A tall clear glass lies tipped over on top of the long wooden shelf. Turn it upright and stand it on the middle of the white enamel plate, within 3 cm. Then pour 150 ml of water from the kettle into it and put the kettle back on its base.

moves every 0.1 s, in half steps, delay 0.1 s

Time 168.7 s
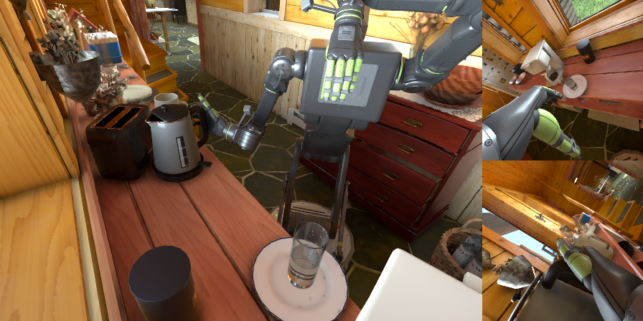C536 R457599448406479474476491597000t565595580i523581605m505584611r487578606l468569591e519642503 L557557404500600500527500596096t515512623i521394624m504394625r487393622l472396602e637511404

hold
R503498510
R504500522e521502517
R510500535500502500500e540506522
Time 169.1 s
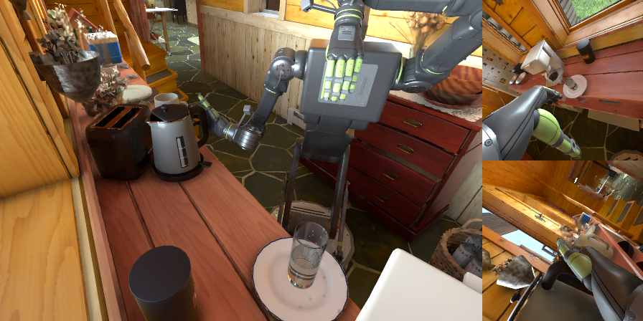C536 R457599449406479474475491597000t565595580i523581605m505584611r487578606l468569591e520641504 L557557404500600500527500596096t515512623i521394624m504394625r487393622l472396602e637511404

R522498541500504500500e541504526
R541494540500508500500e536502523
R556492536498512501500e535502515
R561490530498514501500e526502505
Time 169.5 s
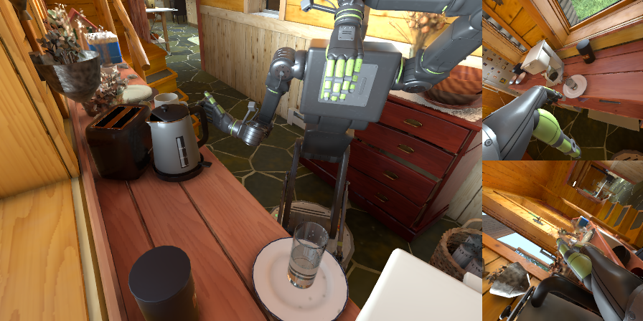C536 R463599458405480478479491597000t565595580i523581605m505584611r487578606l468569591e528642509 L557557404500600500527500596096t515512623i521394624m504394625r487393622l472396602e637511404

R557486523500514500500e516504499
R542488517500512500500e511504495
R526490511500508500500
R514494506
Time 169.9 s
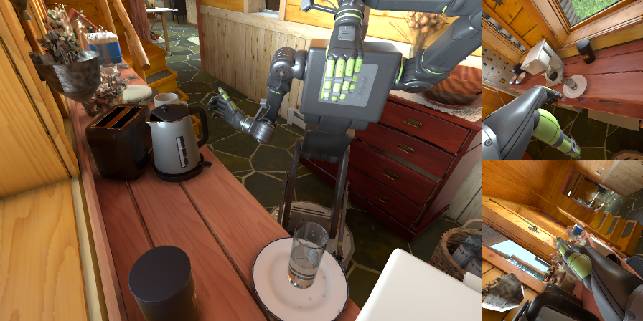C536 R473597462403480486488491599000t565595580i523581605m505584611r487578606l468569591e532643510 L557557404500600500527500596096t515512623i521394624m504394625r487393622l472396602e637511404

R507496502501502502500
R502498499
hold
hold
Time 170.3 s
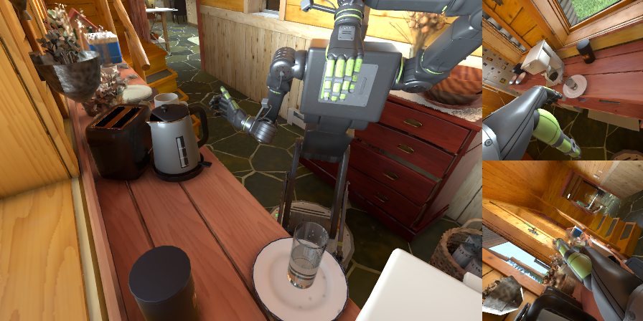C536 R474597463403479488489491599000t565595580i523581605m505584611r487578606l468569591e533643509 L557557404500600500527500596096t515512623i521394624m504394625r487393622l472396602e637511404

hold
hold
hold
hold
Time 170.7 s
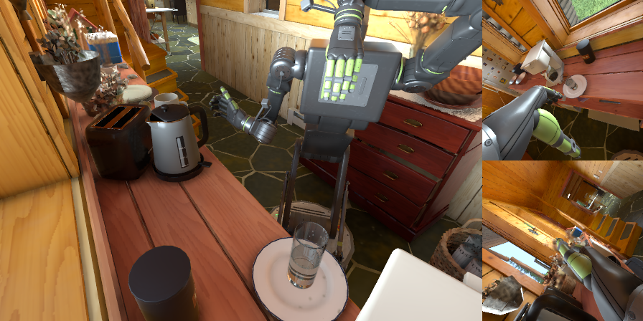C536 R474597463403479488489491599000t565595580i523581605m505584611r487578606l468569591e533643509 L557557404500600500527500596096t515512623i521394624m504394625r487393622l472396602e637511404

hold
hold
hold
hold
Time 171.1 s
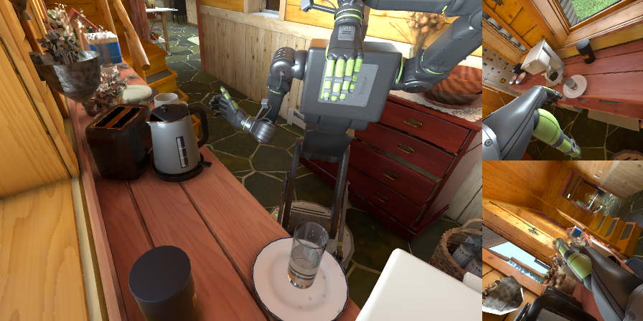C536 R474597463403479488489491599000t565595580i523581605m505584611r487578606l468569591e533643509 L557557404500600500527500596096t515512623i521394624m504394625r487393622l472396602e637511404

hold
hold
hold
hold
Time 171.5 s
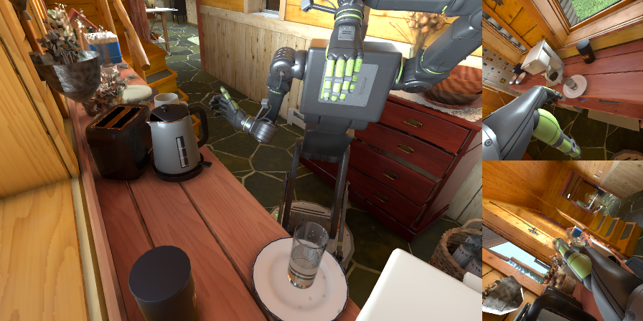C536 R474597463403479488489491599000t565595580i523581605m505584611r487578606l468569591e533643509 L557557404500600500527500596096t515512623i521394624m504394625r487393622l472396602e637511404

done
